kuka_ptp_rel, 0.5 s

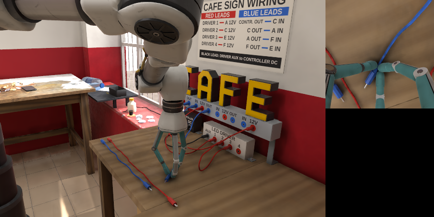R joints 95 58 -125 123 73 -63 124, 462 -268 12, 0 0 -100, 56 -83 0, 4, tips 0 -12 199, 2 2 200, -9 6 198. Torso joints 390. Base. Camera 54 -809 433, 54 78 -30, 82 -57 0

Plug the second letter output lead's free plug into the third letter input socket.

PTP_REL {A1 0.15, A2 0.01, A3 0.07, A4 0.10, A5 0.14, A6 -0.15, A7 0.01}
GRIP(4.2)
SET_thumb({thumb_x 0.0, thumb_y 5.7, thumb_z -2.1})
SET_index({index_x -5.7, index_y -3.1, index_z -3.0})
SET_middle({middle_x 5.6, middle_y -3.4, middle_z -2.2})
